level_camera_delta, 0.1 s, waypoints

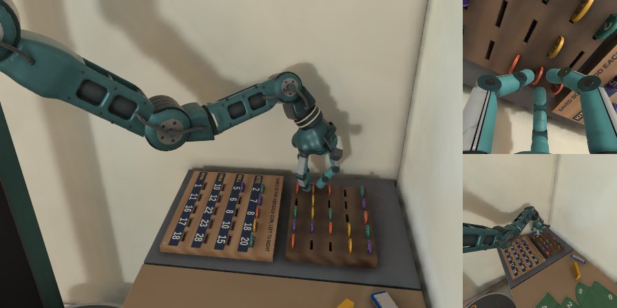R 167 577 883, 0 100 0, -99 0 17, 20, tips 0 -18 153, 16 9 152, -16 9 152. Base. Camera 628, -2 49 87, 100 4 0

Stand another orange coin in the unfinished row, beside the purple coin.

R500508500500500500485t500508500i494496500m506497500 B500500500
